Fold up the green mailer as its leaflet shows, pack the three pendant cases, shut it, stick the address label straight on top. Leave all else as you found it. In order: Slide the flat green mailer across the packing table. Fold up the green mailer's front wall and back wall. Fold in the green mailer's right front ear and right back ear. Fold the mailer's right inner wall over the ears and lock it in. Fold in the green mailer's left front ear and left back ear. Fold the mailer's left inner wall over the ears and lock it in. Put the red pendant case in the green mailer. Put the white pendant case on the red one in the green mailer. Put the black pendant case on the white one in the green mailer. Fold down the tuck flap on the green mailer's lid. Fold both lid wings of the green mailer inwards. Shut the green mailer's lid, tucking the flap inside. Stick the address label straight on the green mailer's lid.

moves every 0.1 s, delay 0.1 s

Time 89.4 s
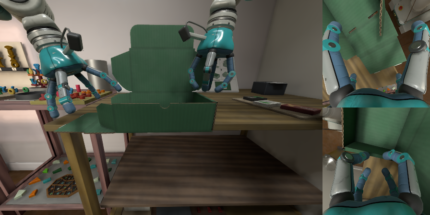C518 R529508328488599498545507589041t500473623i527500623m500527623r474500623e600451294 L453518320535594504528493404126t500582617i582500617m500418617r418500617e375467276 E500517

R493499497501481499500t500501500i499500500m500499500r501500500 L500501495495494502500t500494504i494500504m500507504r506500504e503494502
R493499498501481499500 L500501495495493503500t500496502m500506503r505500503e502498502
R493500498501482499500t500501501i500500501m500500501r499500501 L500501495495494503500t500495503i493500504m500507504r507500504
R493499498502482499500t500504499i495500499m500494498r506500498 L500501495496494503500t500492502i495500502m500504502r505500502
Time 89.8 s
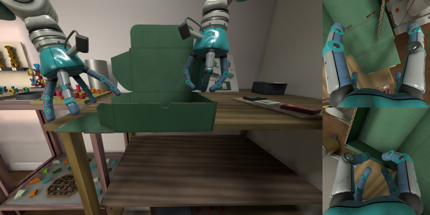C518 R527508327490599496521506598036t500475623i524500623m500524623r476500623e596452296 L453519318532595500537488408126t500577621i578500620m500423620r422500620e376465277 E500517

R493499498502482499500t500501500i499500500m500499500r501500500 L501501495496494503500t500490503i482500505m500516505r517500505
R493499498501482499500 L500501495495494502500t500499501i495500501m500504501r505500501
R493499498501482499500t500501501i500500501m500501501r499500501 L500501496495494502500t500495500i493500500m500507500r507500500
R492499498502482499500t500504499i494500498m500494498r506500498 L500501496495494503500t500495499m500507499r502500499
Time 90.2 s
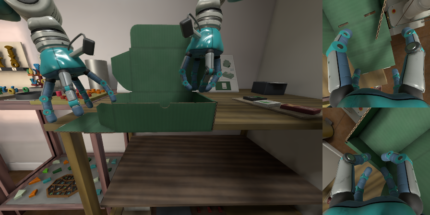C518 R524508327493600496494503600033t500476623i523500623m500522623r478500623e593454297 L453520316528596496545483413122t500568624i566500624m500434625r434500624e378465278 E500517

R492499498502482499500t500501500i499500500m500499500r501500500 L500501495495494503500t500491499i495500499m500509499r505500499
R493499498501482499500e492499502 L500501495496494502500t500491499i495500499m500508499r509500499
R493499498501482499500t500501501i500500501m500500501r500500501e492499502 L500501495496494502500t500491500i494500500r506500500
R493499498501481499500t500505499i494500498m500493498r507500498e492500502 L500501495495494503500t500493500i495500500m500504500r505500500
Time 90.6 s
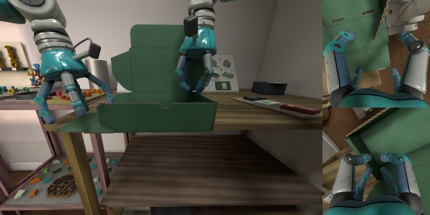C518 R520508326496600497467501594029t500478623i521500622m500521623r480500623e589454298 L453521315525596492554479419104t500560623i561500623m500442623r440500623e379465279 E500517

R493500497501481499500t500501500i499500500m500499500r501500500 L500501495495493503500t500494500i492500500m500505500r506500500
R493500498501482499500t500507497i491500496m500491496r509500496 L500501495496493502500t500494500i490500500m500505500r505500500
R493500498502482499500t500499500i502500501m500502501r498500501 L500501495496494502500t500494500i493500500m500507500r507500500
R493506499502483499500t500499501 L500502495495494503500t500494500i495500500
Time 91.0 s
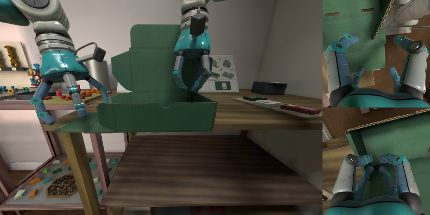C518 R517508326498600498442500582022t500482622i517500622m500517622r483500622e585454299 L453522313523597487563475426090t500551623i552500623m500448623r447500623e380465280 E500517

R495515500501486499500r495500502 L500502495495494503500t500494500i495500500m500505500r507500500
R497526503500492499500i502500501 L500501496496495502500t500495500i495500500m500505500
R498534504500497500500 L500500497497497501500t500501500i495500500m500505500r505500500
R499532503 Lt500499500i498500500m500502500r502500500
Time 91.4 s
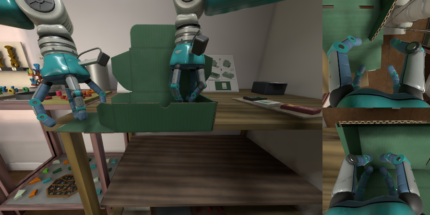C518 R515517327500600499427500568025t500481623i520500623m500519623r481500623e583458301 L453523311520596482570473434075t500543623i545500623m500455623r454500623e381465281 E500517

R500525501 L500499499500499500500t500489498i484500498m500515498r516500498
R500516500 Lt500499500i498500500m500502500r502500500
R500509500 Lt500501500r500500501
R500503499 Lr496500501
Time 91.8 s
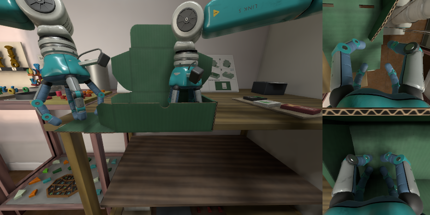C518 R515527328499600500426500568025t500480623i520500623m500519623r481500623e582465302 L453524311520596481571472435064t500540623i538500623m500462623r461500623e381465281 E500517

Lr498500500
Rm500501501
hold
Lt500501500i501500500m500498500r498500500
Ri500500501m500502501r499500501 L507501499
L515505500i501500500m500499500r499500500
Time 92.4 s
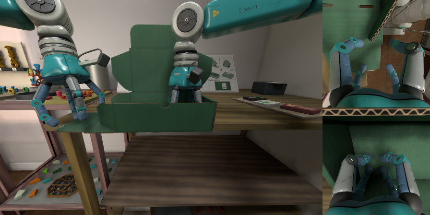C518 R515527328499600500426500568025t500480623i520500623m500519623r481500623e582465302 L453524311520596481571472435071t500542623i542500623m500458623r458500623e381465282 E500517

L513508500
L506510500500499500500
L501508500499496500500
Rm500502501 L502506501499493500500
